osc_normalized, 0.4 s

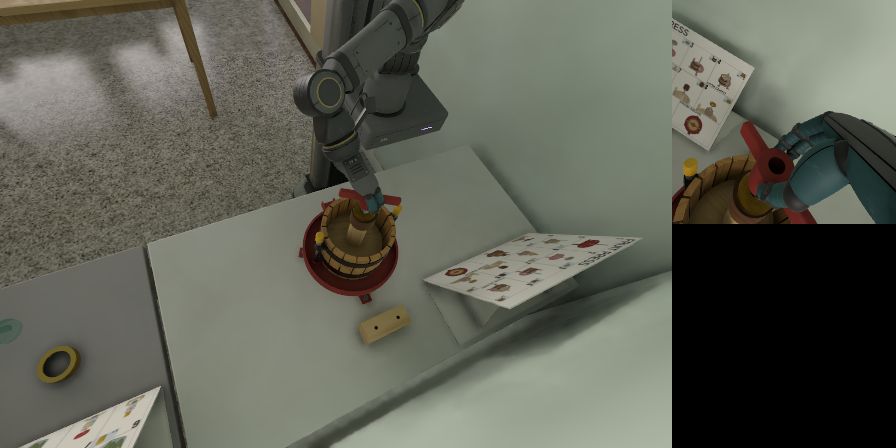R 443 -276 338, 0 34 -94, 100 0 0, 30, tips 13 16 104, 20 60 105, 5 58 105. Base. Camera 693 -522 832, -39 28 -88, 40 91 11

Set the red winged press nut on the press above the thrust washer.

[-0.003, -0.001, -0.059, 0.000, -0.001, -0.062, 0.63, 0.000, 0.000, 0.000, 0.000, 0.000, 0.000, 0.000, 0.000, 0.000, 0.000, 0.000, 0.000]
